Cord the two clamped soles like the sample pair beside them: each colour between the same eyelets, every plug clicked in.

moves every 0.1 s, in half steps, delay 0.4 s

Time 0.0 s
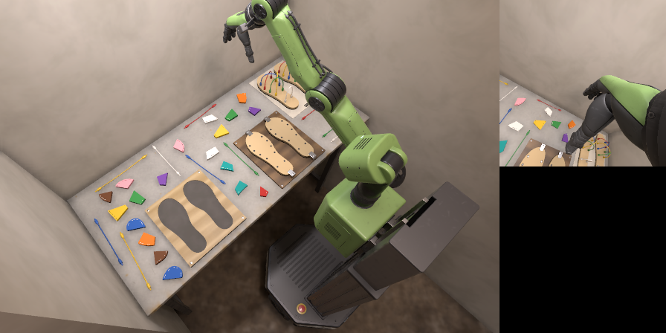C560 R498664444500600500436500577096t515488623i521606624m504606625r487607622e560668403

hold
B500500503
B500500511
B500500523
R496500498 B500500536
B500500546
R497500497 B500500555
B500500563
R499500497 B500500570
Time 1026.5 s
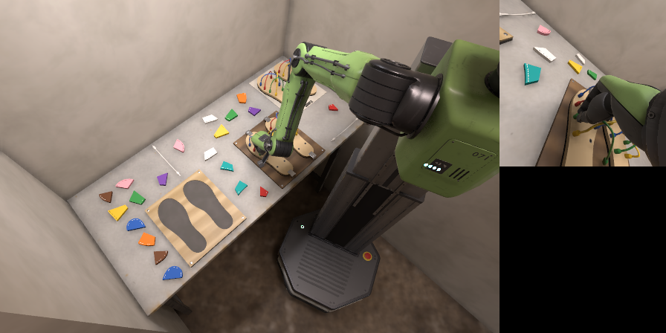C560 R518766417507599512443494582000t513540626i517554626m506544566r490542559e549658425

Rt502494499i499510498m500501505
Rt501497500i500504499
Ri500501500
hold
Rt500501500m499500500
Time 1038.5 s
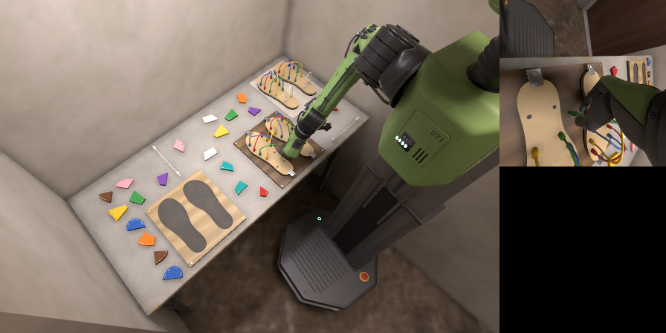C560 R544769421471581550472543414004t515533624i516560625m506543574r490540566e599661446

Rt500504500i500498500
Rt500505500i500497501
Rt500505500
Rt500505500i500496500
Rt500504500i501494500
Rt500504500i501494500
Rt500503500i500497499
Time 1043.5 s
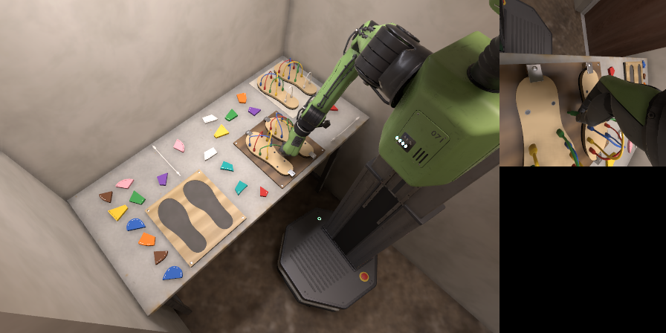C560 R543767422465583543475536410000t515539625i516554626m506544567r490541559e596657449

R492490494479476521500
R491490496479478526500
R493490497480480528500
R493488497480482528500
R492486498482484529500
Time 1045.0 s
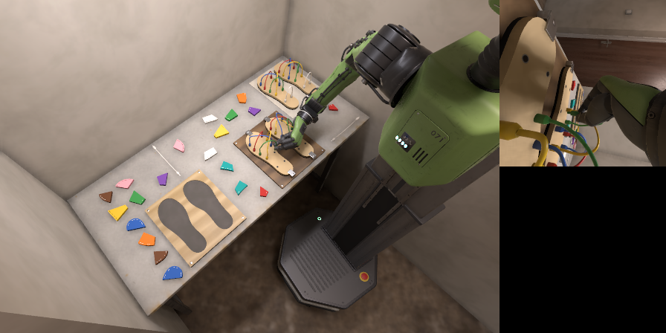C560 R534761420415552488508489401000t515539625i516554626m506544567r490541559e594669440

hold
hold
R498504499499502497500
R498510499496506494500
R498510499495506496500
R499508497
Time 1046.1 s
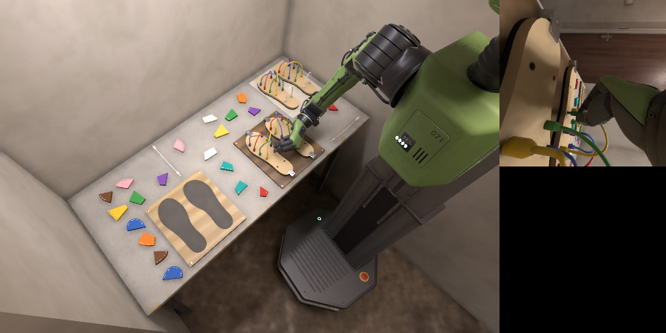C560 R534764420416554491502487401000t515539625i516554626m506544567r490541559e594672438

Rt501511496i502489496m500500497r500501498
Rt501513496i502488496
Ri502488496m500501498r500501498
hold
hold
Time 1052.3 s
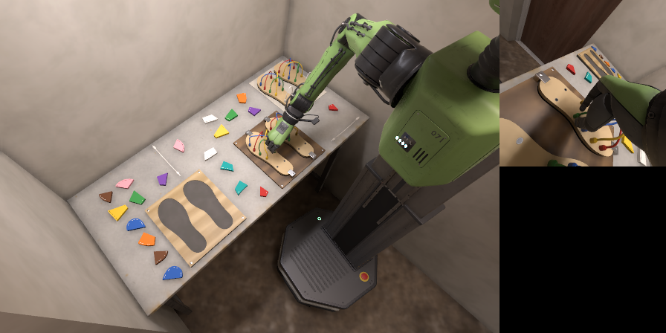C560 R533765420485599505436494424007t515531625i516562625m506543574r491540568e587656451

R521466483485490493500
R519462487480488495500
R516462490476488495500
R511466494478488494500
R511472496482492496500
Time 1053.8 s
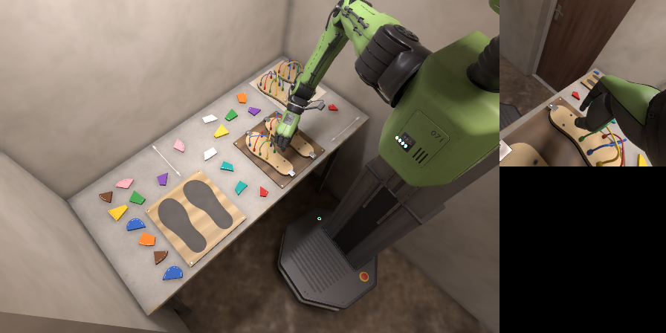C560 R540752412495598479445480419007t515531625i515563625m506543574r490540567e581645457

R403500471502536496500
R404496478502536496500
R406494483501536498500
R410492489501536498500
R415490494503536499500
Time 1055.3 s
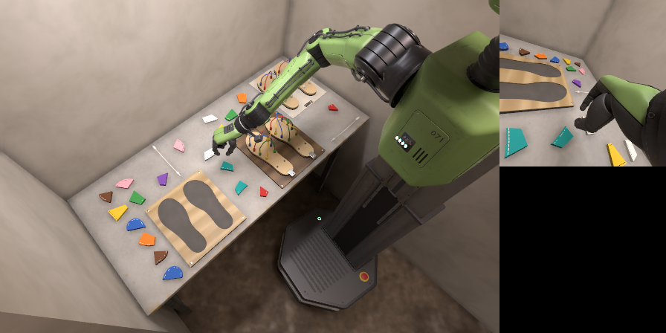C560 R479748405487599490401487498010t515529625i515564625m506544574r490540567e563665444

R485498504498516499500
R492498503500510500500
hold
hold
hold
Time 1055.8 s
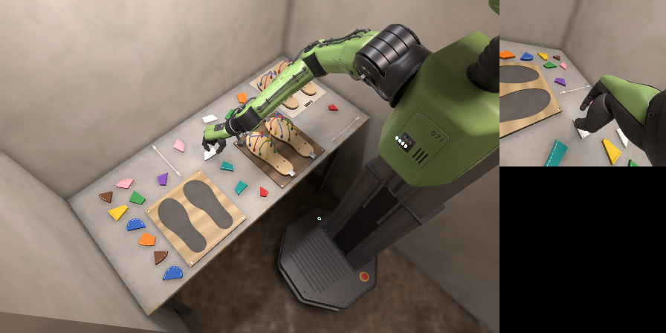C560 R472748407486599492403488523010t515529625i515564625m506544574r490540567e560670440

B500500503
B500500510
B500500516
B500500513
B504500505
R500500500 B513500500
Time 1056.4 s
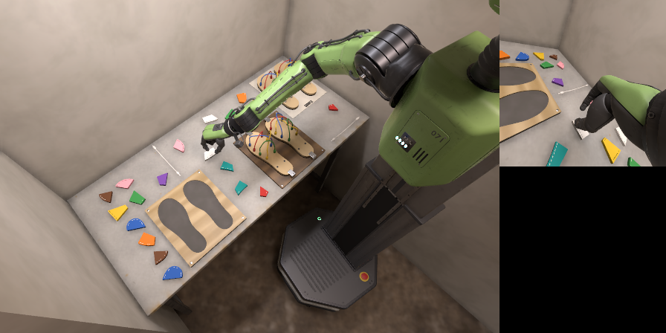C560 R471748406486599492403488523010t515529625i515564625m506544574r490540567e559671439

B524500499
B535500500
B546500500
B554500500
B560500500
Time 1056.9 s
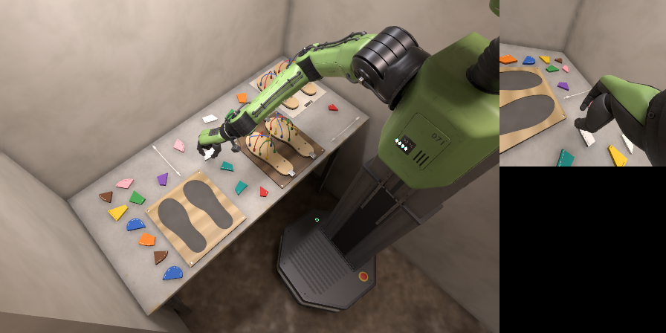C560 R467747400486599492403488521010t515529625i515564625m506544574r490540567e553671435

B565500500
B567500500
B568500500
B565500500
B562500500
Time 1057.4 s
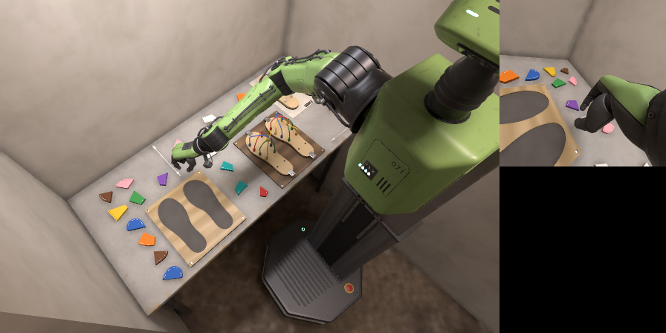C560 R442747383486599492403488521010t515529625i515564625m506544574r490540567e528671418

B555500500
B548500500
B538500500
B527500500
B515500500
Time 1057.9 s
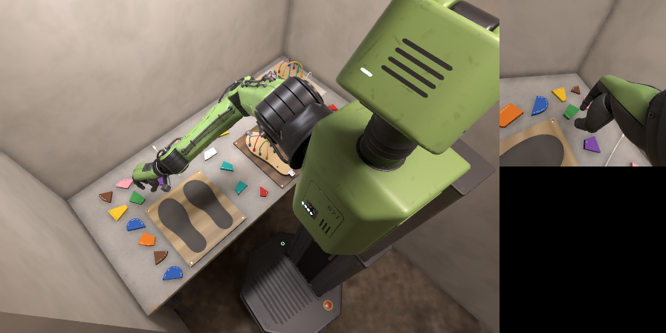C560 R413748364487599492403488521010t515529625i515564625m506544574r490540567e500671400

B505500497
B500500485
B499500466
R501498503 B500500450
R501500503 B501500445
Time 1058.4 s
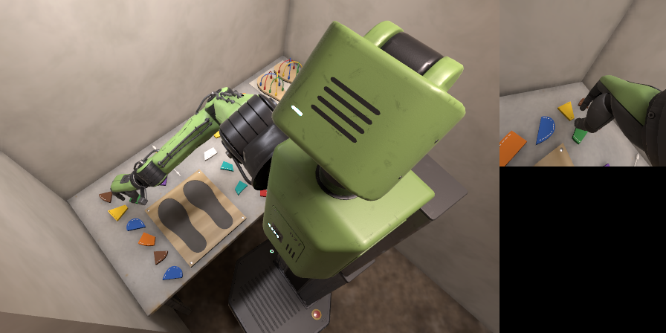C560 R403748357487599492403489521010t515529625i515564625m506544574r490540567e490671393

R499500502 B501500451
B500500465
B500500484
R500500496
R498500495
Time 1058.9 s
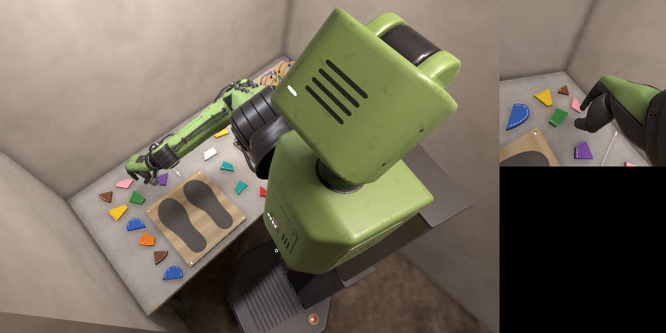C560 R413748380485599494408488536010t515529625i515564625m506544574r490540567e505670401

hold
hold
hold
hold
Rt500496501i499506502
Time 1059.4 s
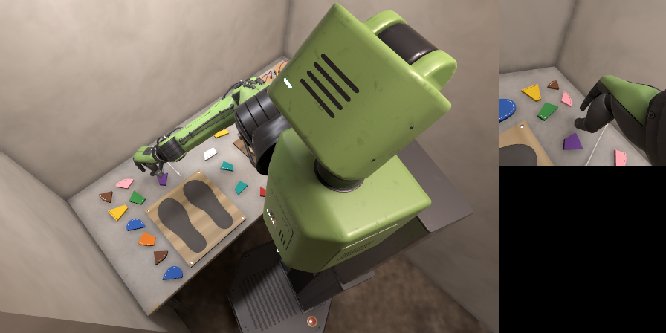C560 R415748384485599495409488539010t515529625i515564625m506544574r490540567e507671402

Rt500483502i499520502
Rt500469501i499533500
Rt500465498i500534497
Rt501474496i501523496
hold
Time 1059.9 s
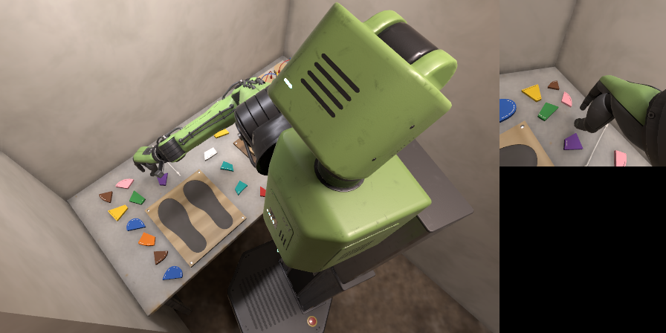C560 R415748384485599495409488539018t515524626i515571627m506544574r490540567e507671402

hold
hold
hold
hold
hold
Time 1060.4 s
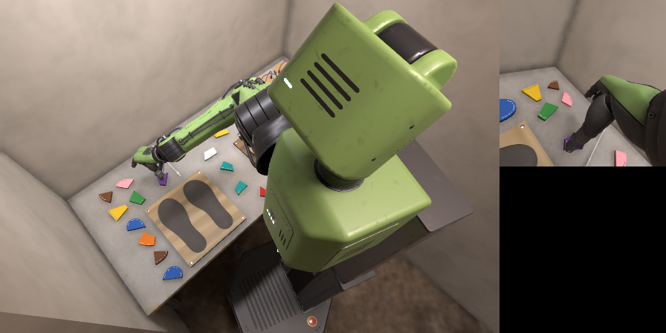C560 R415748384485599495409488539070t515489623i515603625m506543574r490540567e507671402

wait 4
R502500501498508499500t500512502i500493501
R504502502497518497500t500516500i500488501
R505504504496528494500t500516497i500489500
R504506506496534494500t500512492
R506506507496538494500t500513484i500493490
R507506510496538494500t500510486i500489482
R508506510496538494500t501511490i501490483
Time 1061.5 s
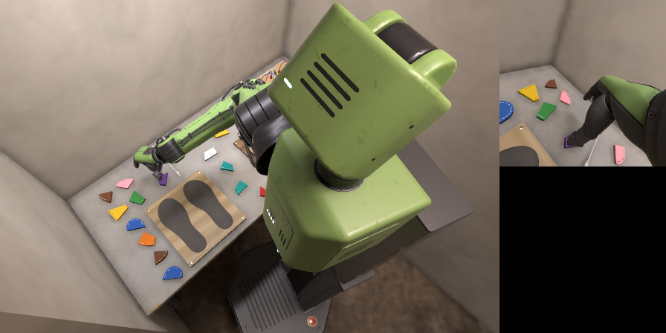C560 R416748384487599495414491550049t516503623i515591626m506544574r490540567e507672400

R508506512498538495500t501510496i501491490
R508508512498538495500t501511499i501490498
R508508510498538495500t501509500i502488500
R511508510498538495500t499498500i500500499m500500499r500500499
R513510510498540495500t500500499i500499499m500500497r500500497
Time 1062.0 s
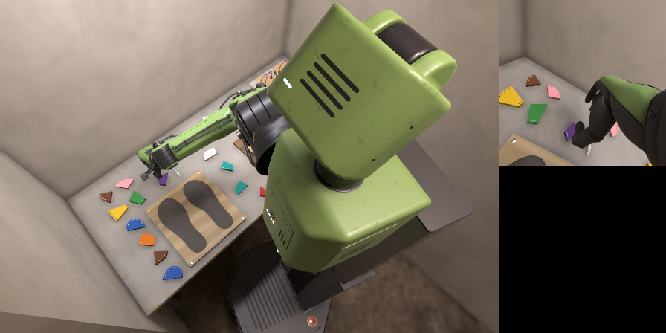C560 R418750387490599495436497577025t517520607i516577608m506543574r490540567e505677395

R513510510500540496500t500499500i500497500m499500500r500500499
R514512509500538496500t500502500i500496501m500500501
R515512507500538496500t500503500i500496501
R516514508500538496500i500499499
R517516506502538496500i500498500r500500501
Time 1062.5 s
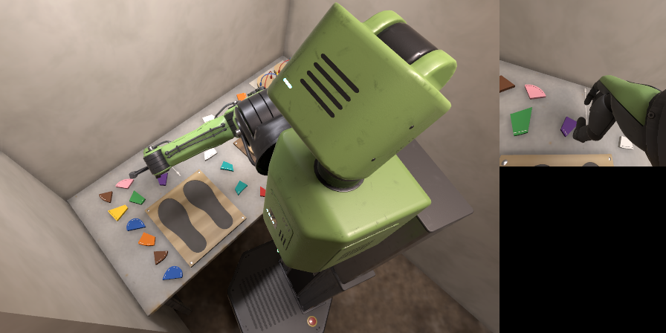C560 R421753390493600497467501594015t517526606i517569607m506544573r490540565e501681389

R518518504502538496500t500500499i500498499
R521520503502538496500t501502499i501495499m500500498r500501498
R523522502503538495500t501500500i500499500m499500500r501500500
R523524502504538495500t500502499i500497499m500500499r500500499
R526528501504538495500t500500501i500502501m500500501r500500501
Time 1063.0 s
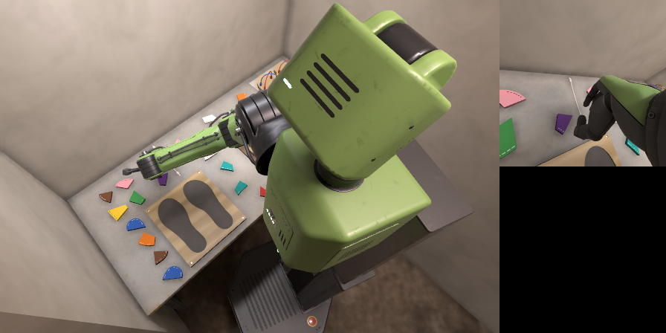C560 R425757391496600499502501600010t517529606i517565608m506543574r490540566e496685382

R529534500504538495500
R532536497504536495500t500499501r500500501
R529532498505530498500
R522526499503522497500
R515516500503512499500
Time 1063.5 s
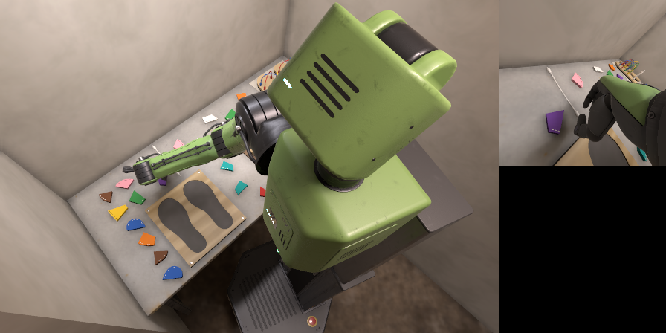C560 R432764392500600503537497593009t518530606i518564608m506543574r490540566e491688374

R507508499503506499500
hold
R500500500
R500500500500500500500
hold
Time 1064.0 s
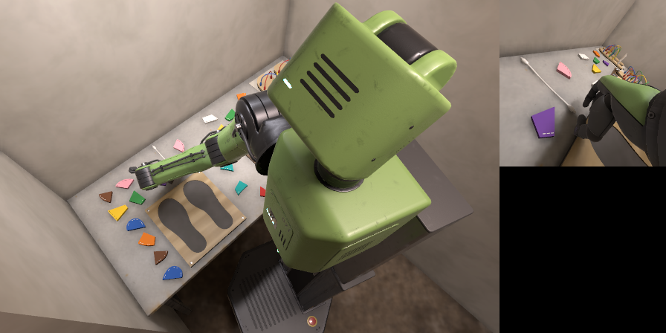C560 R438770392503600505553494585009t518529606i518564608m506543574r490540566e488689370

R499500502
R498508510
R493516519
R492524523497500501500
R492528523
R497526516497500501500
R498522508497500501500
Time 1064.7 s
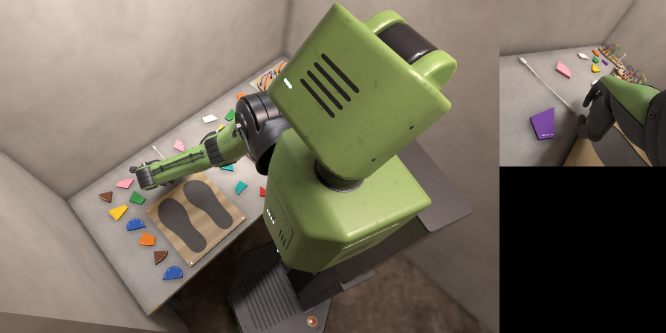C560 R438772393503600505553494584009t518529606i518564608m506543574r490540566e486688369

R501516503497500501500
R502510501
R500506500499500502500
hold
hold
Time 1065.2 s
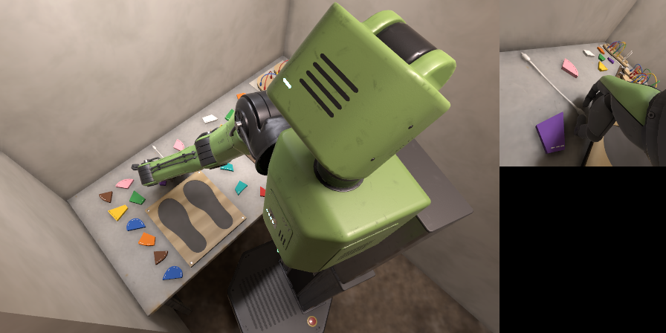C560 R436778397502600502553497584009t518529606i518564608m506543574r490540566e480687367

R501500498
hold
hold
hold
R500500500
R500502500
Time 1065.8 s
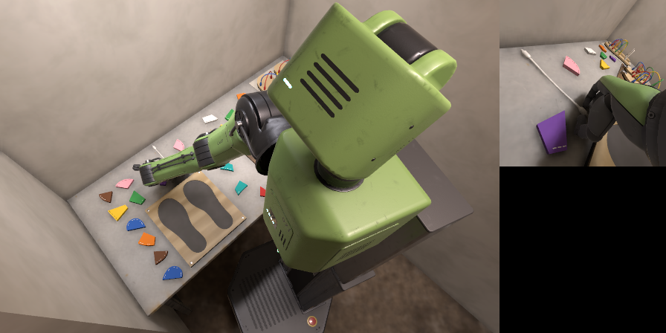C560 R436780397501600502554498584009t518529606i518564608m506543574r490540566e480687366

R500502500
R500502500t500504500i500496500
Rt500505500i500495500
Ri500495500
Ri500495500
R502502501i501495500
Rt500501500i501495500
Rt500498500i500499500
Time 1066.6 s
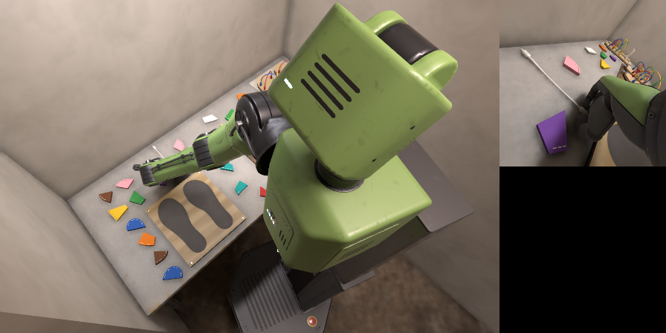C560 R436780397501600502554498584004t517533606i518561608m506543574r490540566e480687366

Rt500501499i500499499m500500498r500500498
Rt500502498i500499498m500500497r500500497
R501502498t501504498i501497499m500500497
Rm500500497r500500497
Ri500497500m500500497r500500497
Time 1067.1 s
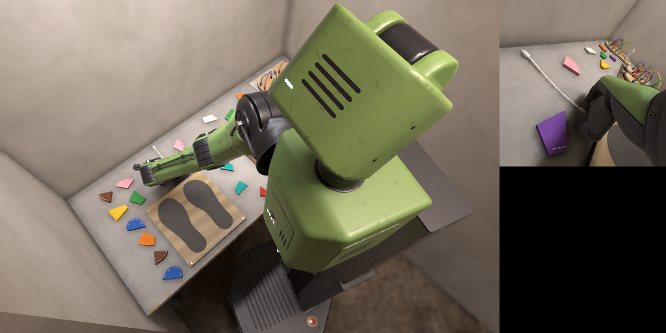C560 R436780397501600502554498584002t517533606i519557608m506543574r490540566e480687366

Ri500497499m500500497
Rt500503499m500500497r500500497
Ri500497499m500500497
Rr500501498
hold
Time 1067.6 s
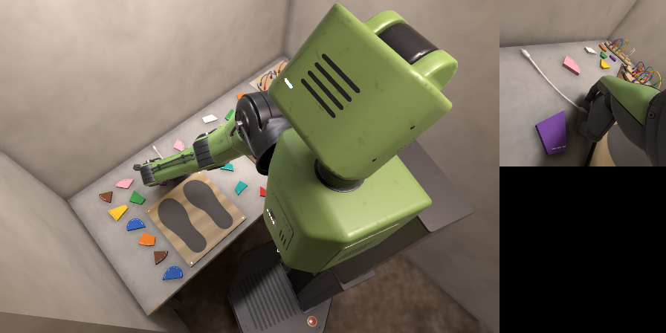C560 R437780397501600502554498584000t518535605i519556607m506543569r490540561e480687366

Rm500501498r500501499
R500496500
R498488499503500499500
R498470499505498498500
R501452498507498499500
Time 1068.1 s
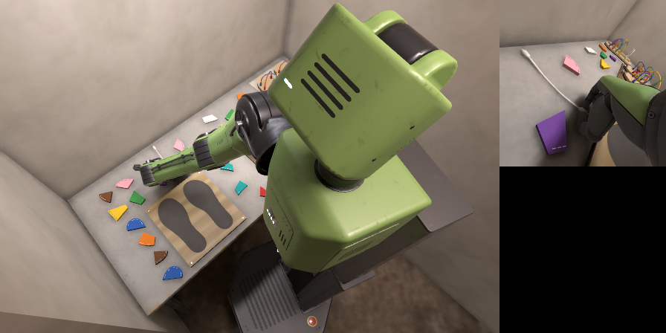C560 R436780397501600502554498584000t518535605i519556607m506544565r490541558e480687366

R507438494510498498500
R510430492510498498500
R506422487510498498500
R500418487510496498500
R488422488505492498500
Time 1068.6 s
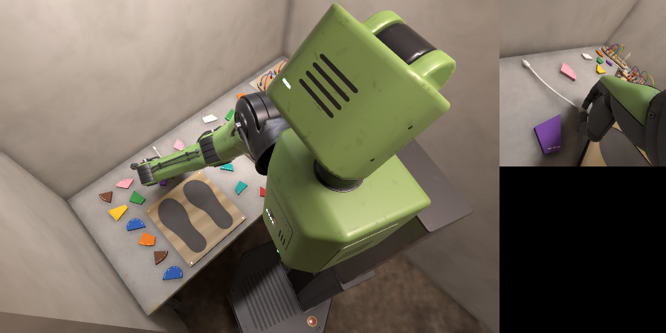C560 R437771397502600507552493585000t517535605i519556608m506544564r490541558e486688371

R483432490502488496500
R478454496497478497500
R477478498493470497500t501503499i501496498r500501499
R474488499492466498500
R475488497492464498500
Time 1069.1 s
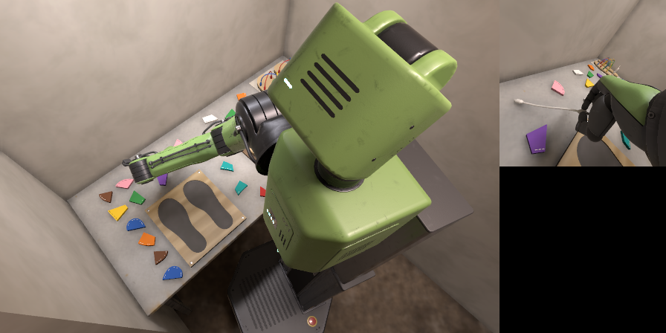C560 R436750394503599513547487587000t517535605i519556608m506544564r490541558e492686378

R476488495493464497500
R476488495495464497500
R477486494496464498500
R479486493496464498500
R480484491497464497500
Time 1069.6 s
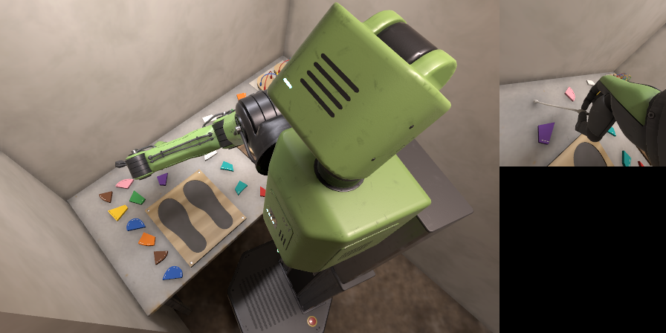C560 R429746393503600508518492598000t518535606i519556608m506544564r490542557e493684383

R481482489499464497500
R482484487499464497500
R484484488500464496500
R484482488502464496500
R484482486502464496500
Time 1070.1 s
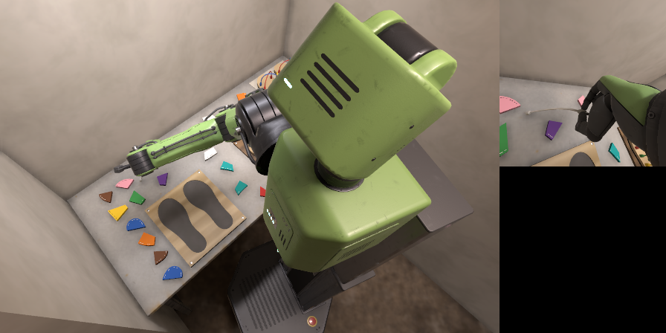C560 R423742391503600506484495599000t518535606i519555608m506544564r490542557e495681387

R489486486501470498500
R490488489501478498500
R493492492501484498500
R495494496500490500500
R499498497500496500500
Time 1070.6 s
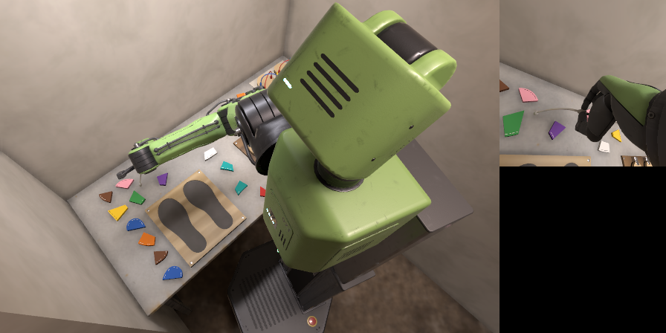C560 R419737388504600508454495588000t518535606i519555608m506544564r490542557e497679391

hold
hold
hold
hold
hold
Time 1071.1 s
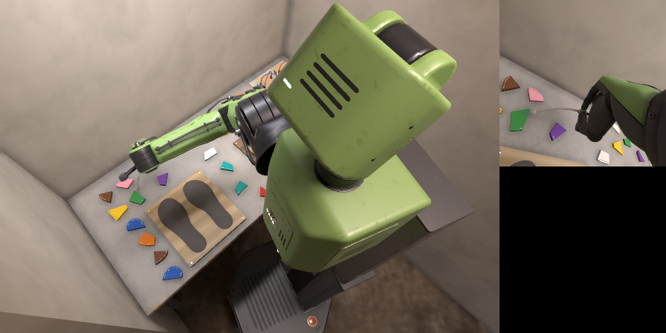C560 R418736387504599509446494584000t518535606i519555608m506544564r490542557e497678392

hold
hold
B500500502
B500500514
B500500532
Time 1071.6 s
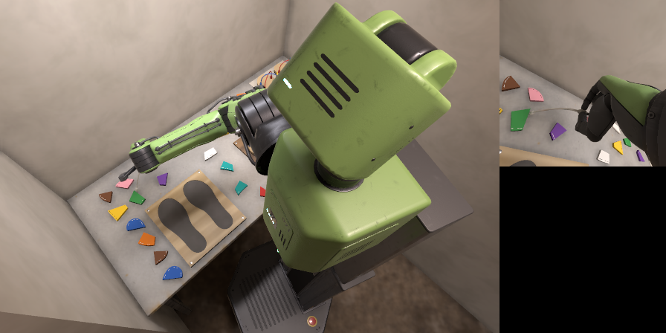C560 R418736387504599509447494584000t518535606i519555608m506544564r490542557e497678392

R499500497 B500500549
R498500495 B500500555
B500500552
B500500539
B500500519
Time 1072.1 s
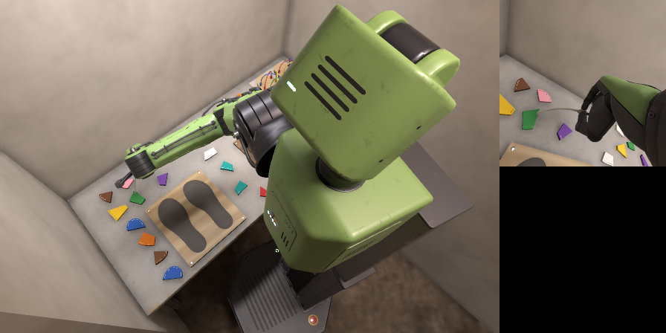C560 R412736376503600509440495580000t518535606i519555608m506544564r490542557e490678388

R503500503 B496500504
B486500498
R503500503 B475500498
B464500499
B454500499
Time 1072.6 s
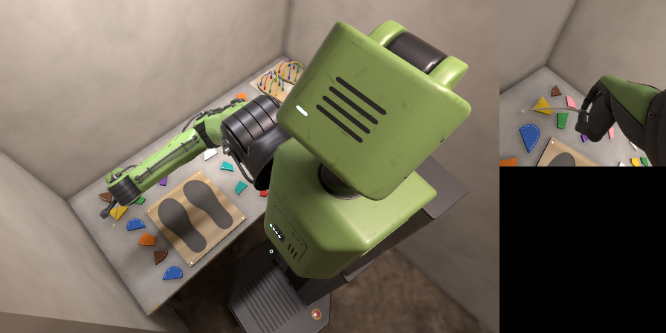C560 R405736360503599510431495572000t518535606i519555608m506544564r490542557e482678380

B445500500
B439500500
B435500500
B433500500
B433500500
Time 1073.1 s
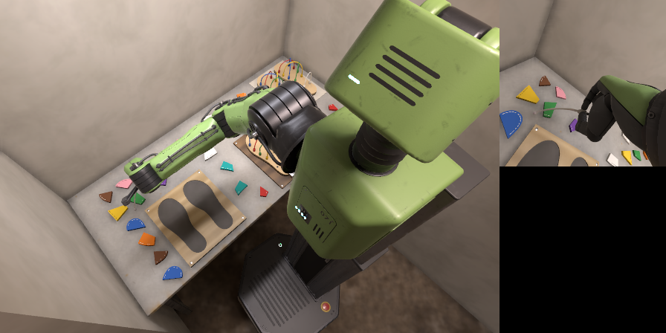C560 R422737372503599510431495572000t518535606i519555608m506544564r490542557e499678392

B436500500
B439500500
B445500500
B453500499
B463500499
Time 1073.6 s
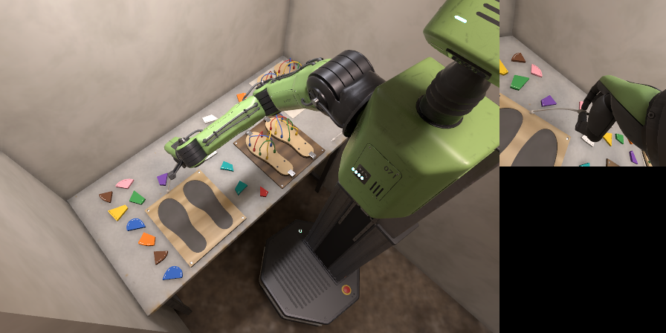C560 R452736392502599510431494572000t518535606i519555608m506544564r490542557e528678412

B473500500
B484500500
B494500499
B500500493
B501500489
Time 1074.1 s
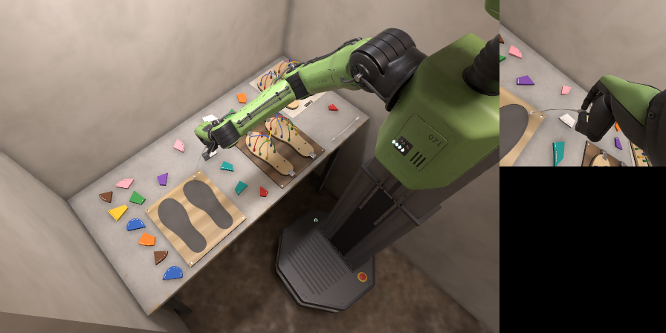C560 R471736405502600510431494573000t518535606i519555608m506544564r490542557e547678425

B501500491
hold
hold
hold
hold
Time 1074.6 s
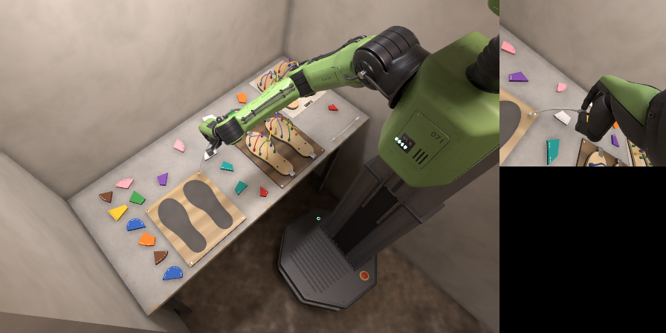C560 R473737409503599510433495574000t518535606i519555608m506544564r490542557e550678427

hold
hold
R497504497
R494510493498500499500
R496524494496500498500
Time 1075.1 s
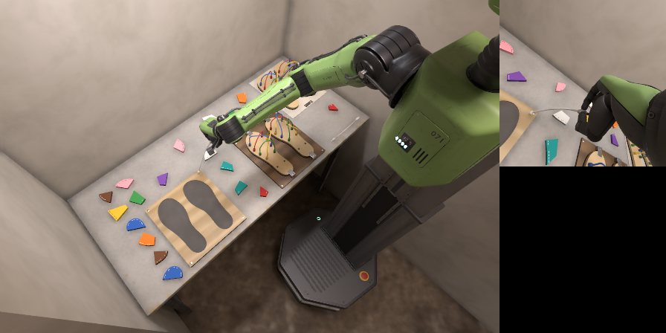C560 R473736409503599510433495574000t518535606i519555608m506544564r490542557e550678427

R504536502496500498500
R523546522496498500500
R543554540
R550562545496498500500
R545570541494498499500
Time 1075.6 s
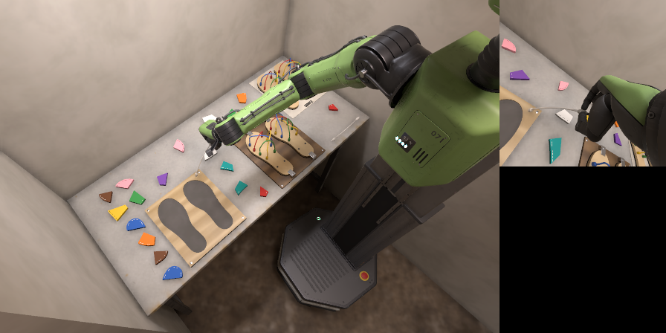C560 R473741408504600507433497574000t518535606i519555608m506544564r490542557e550680425

R539576536493500497500
R531578532494500495500
R526576525494500495500
R524570520494500495500
R517556515495500497500
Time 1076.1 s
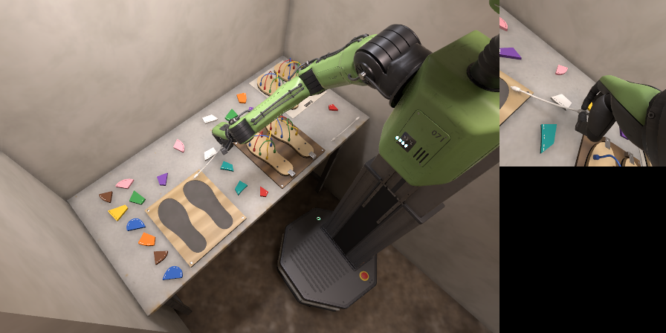C560 R484759418505600503432501573000t518535606i519555608m506544564r490542557e559679430

R512542512496500498500
R506528507498500499500
R504516502499500497500
R504508502
hold
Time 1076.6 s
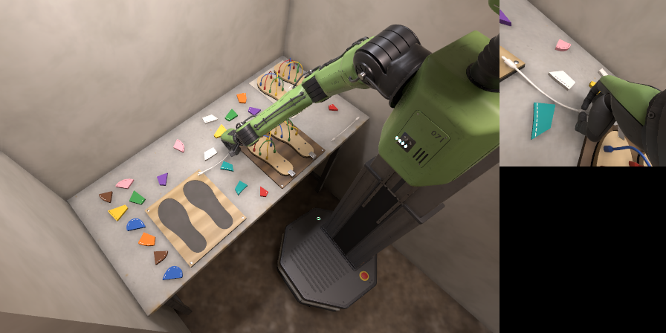C560 R489776423509600497432508573000t518535606i519555607m506544564r490542557e561683425

R501502503
hold
hold
hold
hold
